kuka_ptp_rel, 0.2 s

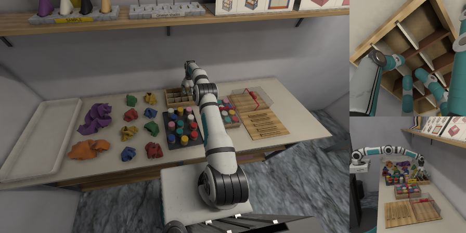R joints 5 74 36 0 66 -94, 817 -64 83, 6 -1 -100, 2 100 0, 26, tips 0 -21 147, 108 -35 133, 12 17 147, -12 16 146, -108 -36 133. Torso joints 737. Base. Camera 17 175 854, 58 -9 -81, -16 -99 0

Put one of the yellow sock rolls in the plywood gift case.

PTP_REL {A1 -0.51, A2 -6.94, A3 11.33, A4 0.01, A5 -5.36, A6 8.09}
GRIP(46.6)
SET_thumb({thumb_x 0.0, thumb_y -7.1, thumb_z 0.0})
SET_middle({middle_x 4.3, middle_y 5.3, middle_z -0.3})
SET_ring({ring_x -4.3, ring_y 6.2, ring_z -0.2})
SET_little({little_x 1.1, little_y 1.2, little_z 1.6})
